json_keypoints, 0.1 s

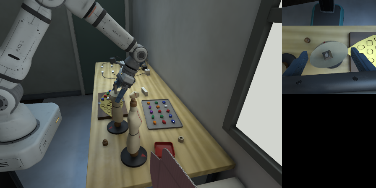R 463 116 195, -49 -9 -87, -18 98 0, 91. Base. Camera 490 -572 562, 12 88 -47, 99 -13 1
{"arm": {"points": [522.5, 126.5, 299.2, 473.4, 61.0, 195.2, 453.5, 170.6, 195.3]}, "base": [0.0, 0.0, 0.000]}

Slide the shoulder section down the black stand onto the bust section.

{"arm": {"points": [533.9, 134.5, 317.4, 486.0, 63.9, 213.5, 463.7, 183.2, 213.6]}}
